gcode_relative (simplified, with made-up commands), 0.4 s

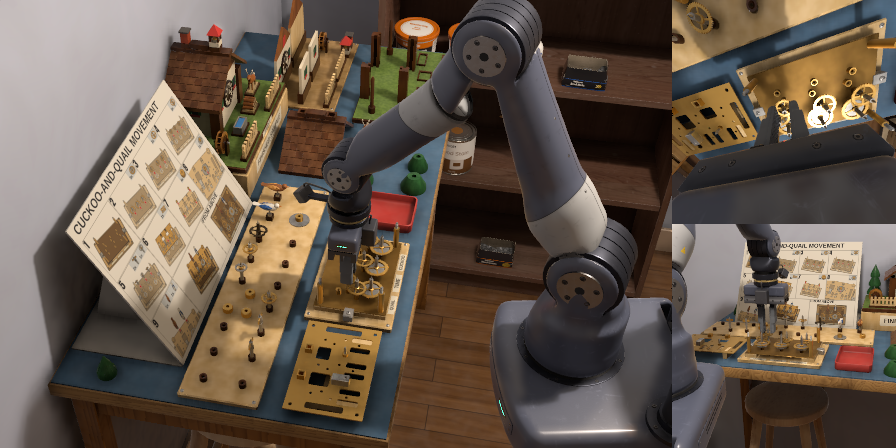R 397 -178 72, 0 0 -100, -24 -97 0, 18. Camera 461 956 1160, -3 -76 -65, -100 3 0

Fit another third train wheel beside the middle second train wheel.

G91 G1 X20.6 Y4.6 Z26.9
